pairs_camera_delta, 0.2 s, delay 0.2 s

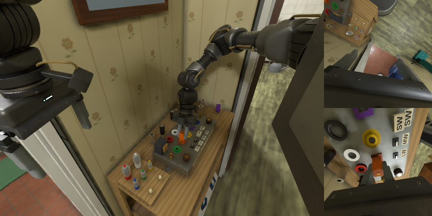R 105 141 794, -7 94 33, 83 24 -50, 25. L -188 69 299, 6 82 58, -28 57 -77, 110. Base. Camera 671, -6 -82 -58

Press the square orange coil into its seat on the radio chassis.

R: position x=+0 y=+5 z=+0 rotation rx=+4.0 ry=-0.6 rz=+0.5 grip=-24 | L: position x=-1 y=+0 z=+1 | base forward=+0 left=+0 turn_left=+0.0
